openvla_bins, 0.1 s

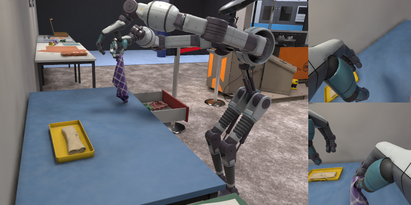R -220 -288 1617, -2 91 -41, -96 -14 -26, 0, tips 18 50 153, 31 61 155, 5 62 155. L -241 -286 1457, -4 94 33, 96 -5 28, 61, tips 21 -17 154, 29 -98 155, 6 -98 155. Base. Camera 1433, 4 -94 -33

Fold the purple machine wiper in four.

128 128 128 128 128 128 0 128 128 128 128 128 128 128 128 128 128 128 128 128 128 128 129 128 128 128 128 128 128 128 128 128 128 128 128
